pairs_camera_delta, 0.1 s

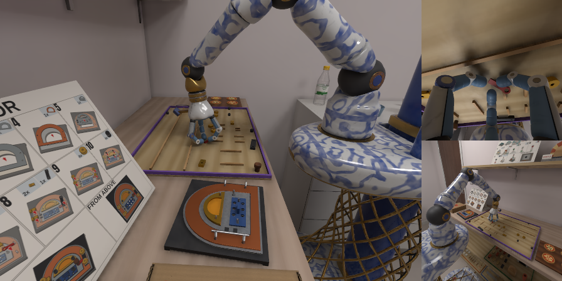R -18 3 783, 15 92 37, 74 -35 57, 19, tips 0 -18 133, 15 8 132, -15 9 133. Base. Camera 348, 1 -91 -42

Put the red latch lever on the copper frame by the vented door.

position x=+0 y=+6 z=+2 rotation rx=+0.0 ry=+0.0 rz=+0.1 grip=+1 thumb thumb_x=+0 thumb_y=+0 thumb_z=+0 index index_x=+0 index_y=+0 index_z=+0 middle middle_x=+0 middle_y=+0 middle_z=+0 | base forward=+0 left=+0 turn_left=+0.0
